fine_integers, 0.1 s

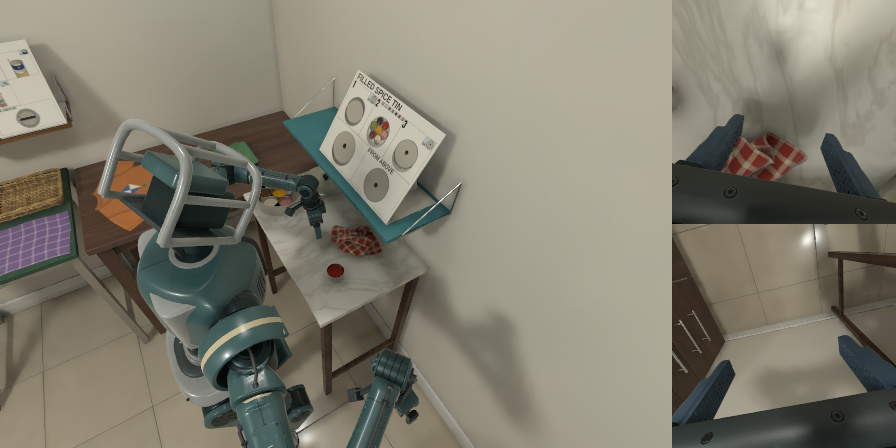R 302 -388 204, 17 0 -99, 0 100 0, 110. L 439 260 84, 9 -2 -100, 25 97 0, 82. Base. Camera 46 -544 1084, 34 58 -74, 86 -51 1
30232,-38770,20429,-63,29722,57,11000,43867,25951,8363,3904,30248,-203,8245,0,0,0

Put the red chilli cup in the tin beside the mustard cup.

30229,-38768,20418,-63,29720,64,11000,43481,20031,8064,5107,30199,-271,8245,-3,6,0
